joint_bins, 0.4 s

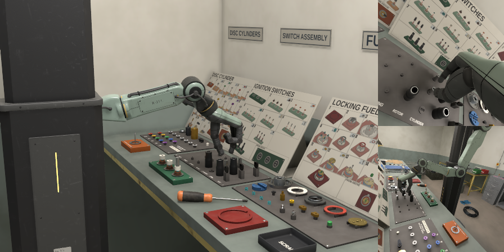R joints 98 10 93 10 -64 -14, 50 -579 896, 1 -5 -100, 9 -99 5, 8, tips 19 37 149, 21 76 150, 8 52 90, -13 49 79. Torso joints 757. Base. Camera -1456 63 1347, 92 -31 -22, -32 -95 -1

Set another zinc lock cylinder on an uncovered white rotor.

128 128 127 128 130 128 19 128 128 128 128 128 128 128 128 128 128 128 128 128 128 128 128
